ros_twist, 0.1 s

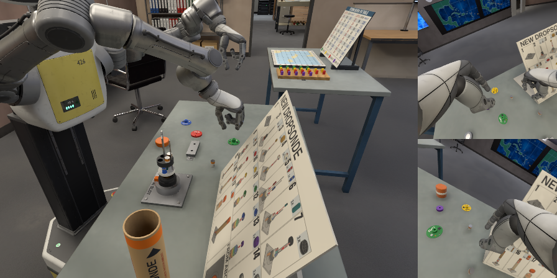R 670 139 161, -2 17 -99, 96 26 3, 16, tips 15 28 134, 16 73 136, 7 47 80, -11 43 71. L 613 287 322, 9 -29 -95, -98 -19 -3, 9, tips 16 -33 134, 17 -69 136, 7 -47 80, -11 -44 71. Base. Camera 933 -574 566, -37 77 -52, 90 43 -1

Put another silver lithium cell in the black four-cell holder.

right_twist: {linear: {x: 0.146, y: 0.097, z: -0.135}, angular: {x: 0.00, y: 0.00, z: 0.00}}
right_gripper: {position: 0.016}
right_thumb: {thumb_x: 0.000, thumb_y: 0.000, thumb_z: 0.000}
right_index: {index_x: 0.000, index_y: 0.000, index_z: 0.000}
right_middle: {middle_x: 0.000, middle_y: 0.000, middle_z: 0.000}
right_ring: {ring_x: 0.000, ring_y: 0.000, ring_z: 0.000}
left_twist: {linear: {x: 0.000, y: 0.000, z: 0.000}, angular: {x: 0.00, y: 0.00, z: 0.00}}
left_gripper: {position: 0.009}
left_thumb: {thumb_x: 0.000, thumb_y: 0.000, thumb_z: 0.000}
left_index: {index_x: 0.000, index_y: 0.000, index_z: 0.000}
left_middle: {middle_x: 0.000, middle_y: 0.000, middle_z: 0.000}
left_ring: {ring_x: 0.000, ring_y: 0.000, ring_z: 0.000}
cmd_vel: {linear: {x: 0.000, y: 0.000}, angular: {z: 0.00}}
